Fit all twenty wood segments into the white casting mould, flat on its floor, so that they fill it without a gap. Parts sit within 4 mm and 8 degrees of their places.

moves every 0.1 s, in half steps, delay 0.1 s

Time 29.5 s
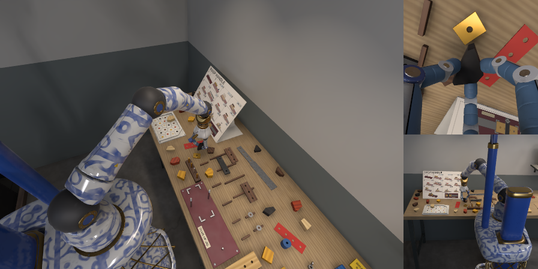C547 R502694415500600499455500589026t500478646i518510646m483510646e462585361

R410500586500448500500
R412500586500450500500
R412500584500450500500
R412500584500450500500
R418502578500454500500
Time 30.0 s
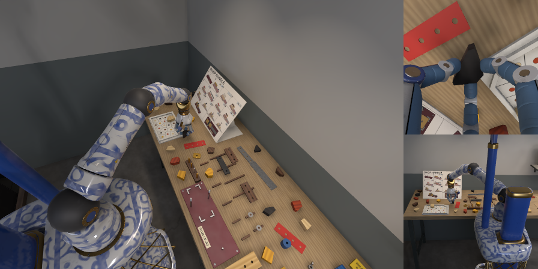C547 R478694438500600499419501558026t500478646i518510646m483510646e452595371

R436512560500464500500
R456520542502476500500
R478522522502486500500
R492518508
R498510502
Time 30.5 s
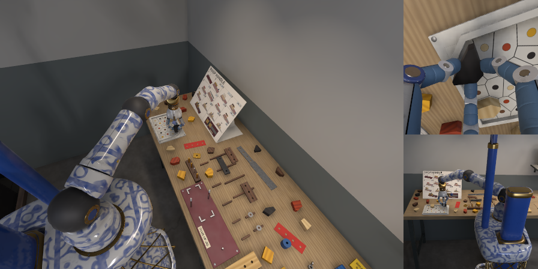C547 R468698447500600498408501540026t500478646i518510646m483510646e447605375

hold
hold
hold
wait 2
R504500500498500500500
R508500500
